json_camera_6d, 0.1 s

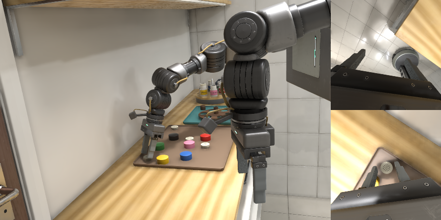R -69 163 1205, -21 97 11, -43 -19 88, 49. L 171 142 637, 10 96 27, -2 -27 96, 110. Base. Camera 504, -10 -96 -27
{"right": {"position": [-0.069, 0.163, 1.205], "rotation": [-0.876, -0.137, -0.463, -0.435, -0.194, 0.879], "gripper": 0.049}, "left": {"position": [0.171, 0.142, 0.637], "rotation": [-0.995, 0.101, 0.010, -0.018, -0.265, 0.964], "gripper": 0.110}, "base": [0.000, 0.000, 0.000]}

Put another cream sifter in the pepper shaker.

{"right": {"position": [-0.069, 0.170, 1.207], "rotation": [-0.874, -0.137, -0.466, -0.438, -0.194, 0.878], "gripper": 0.049}, "left": {"position": [0.171, 0.142, 0.637], "rotation": [-0.995, 0.101, 0.010, -0.018, -0.265, 0.964], "gripper": 0.110}, "base": [0.000, 0.000, 0.000]}
